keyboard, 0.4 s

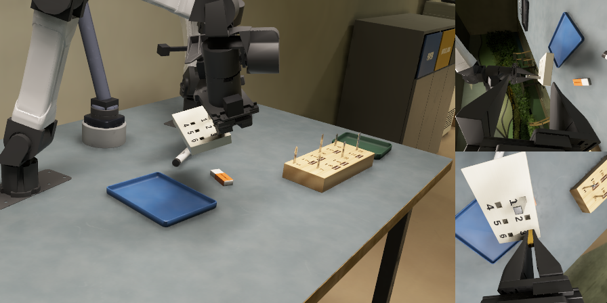R 18 320 967, 17 94 30, 91 -27 33, 7. L -45 266 1117, -9 29 -95, 28 93 25, 75. Camera 459, 4 35 93, 99 -10 0

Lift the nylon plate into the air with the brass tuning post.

R> x7 L> d5 f33 s14 i4 q1 j3
